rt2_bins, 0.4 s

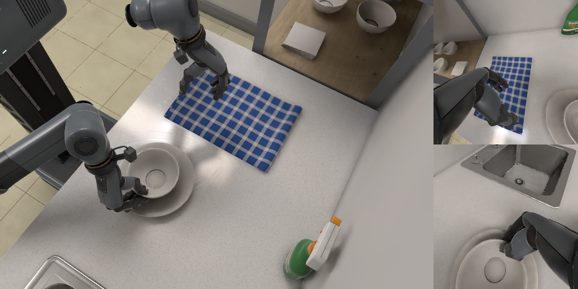R 579 -173 51, 34 45 -82, 16 -89 -42, 0, tips 17 39 123, 24 52 125, 6 53 124, -13 48 121. L 581 88 163, -14 -32 -93, -71 -62 33, 66, tips 17 -6 124, 27 -88 125, 6 -88 125, -16 -88 121. Camera 836 -314 848, -20 39 -90, 86 51 4

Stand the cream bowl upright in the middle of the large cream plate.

0 128 128 127 127 128 128 255 125 111 137 130 139 134 128 133 130 128 131 129 128 125 127 126 130 134 110 128 121 128 127 133 128 128 135 128 129 134 128
